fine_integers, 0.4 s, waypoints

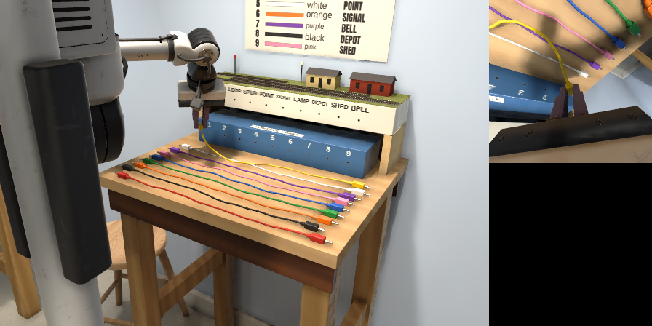R 752 216 86, 31 31 -90, -70 72 1, 11. Base. Camera -59 -447 407, 77 50 -38, 55 -84 1
75231,21600,8622,-10226,25170,2475,1083,0,0,0

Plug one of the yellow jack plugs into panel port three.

75644,15855,7444,-4126,26698,954,0,-4,1,0
